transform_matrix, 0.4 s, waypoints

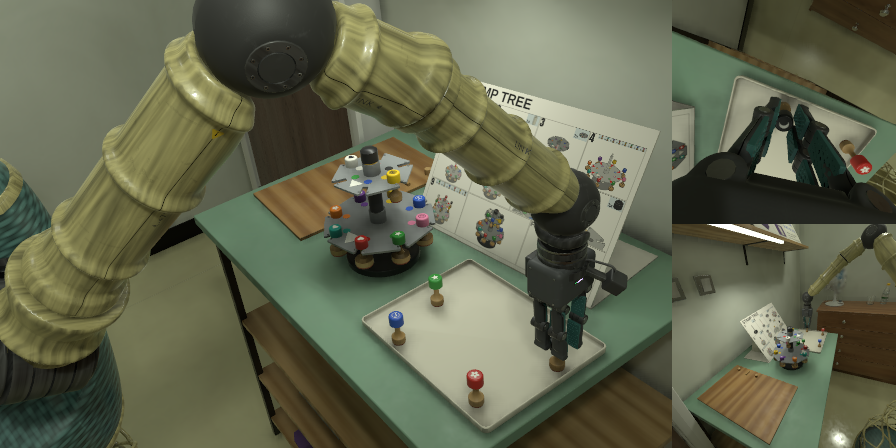R 642 -591 66, -1 0 -100, -100 9 1, 21. Base. Camera -14 -983 779, 51 67 -54, 73 -67 -15
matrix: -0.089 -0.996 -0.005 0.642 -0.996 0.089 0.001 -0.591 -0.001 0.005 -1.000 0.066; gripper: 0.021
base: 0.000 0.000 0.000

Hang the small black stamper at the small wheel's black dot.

matrix: -0.063 -0.998 -0.004 0.646 -0.998 0.063 0.002 -0.580 -0.002 0.004 -1.000 0.105; gripper: 0.000
